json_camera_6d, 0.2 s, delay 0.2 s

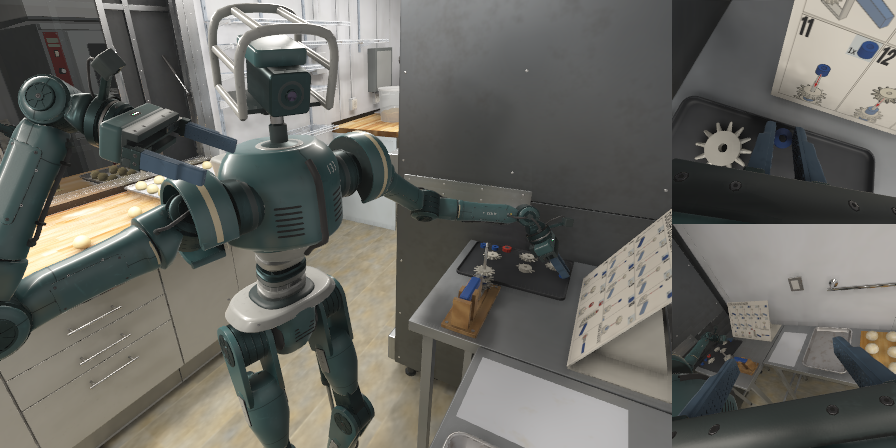R -164 -88 519, 95 32 8, -9 49 -87, 110. L 691 145 1177, 57 82 3, -48 37 -79, 21. Base. Camera 677, -5 -91 -41
{"right": {"position": [-0.164, -0.088, 0.519], "rotation": [0.315, -0.813, -0.489, -0.088, 0.488, -0.868], "gripper": 0.110}, "left": {"position": [0.691, 0.145, 1.177], "rotation": [0.666, -0.435, -0.607, -0.484, 0.367, -0.794], "gripper": 0.021}, "base": [0.000, 0.000, 0.000]}

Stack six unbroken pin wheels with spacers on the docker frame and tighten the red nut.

{"right": {"position": [-0.165, -0.088, 0.520], "rotation": [0.314, -0.814, -0.489, -0.088, 0.488, -0.868], "gripper": 0.110}, "left": {"position": [0.635, 0.090, 1.144], "rotation": [0.634, -0.412, -0.654, -0.549, 0.356, -0.756], "gripper": 0.000}, "base": [0.000, 0.000, 0.000]}
